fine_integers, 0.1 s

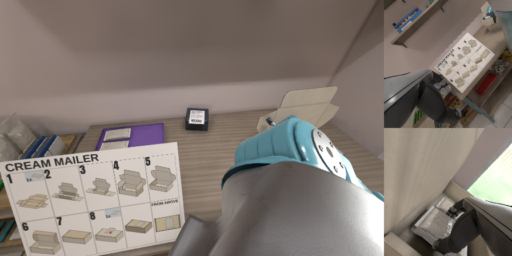R -40 -675 45, 7 -12 -99, -77 -64 3, 64, tips 16 8 124, 22 86 125, 4 88 126. L 380 242 305, 6 -12 -99, -46 88 -14, 49, tips 15 -15 124, 21 -79 125, 4 -79 126. Base. Head -62 40. Camera 110 -75 568, 36 -68 -64, -88 -47 0
-3978,-67510,4496,27662,-12933,1741,6423,1616,777,12449,2150,8620,12537,420,8780,12562,37951,24186,30491,-7481,30171,-2107,4937,1529,-1484,12410,2097,-7907,12545,438,-7935,12555,0,0,0,-10820,6992

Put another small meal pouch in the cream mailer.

-3992,-67474,4118,27648,-12936,1762,4981,1902,4784,11639,1990,5902,12129,460,7155,12255,37970,24206,30474,-7483,30172,-2102,4930,1534,-1521,12409,2105,-7875,12539,442,-7888,12551,-4,-5,0,-10811,6993
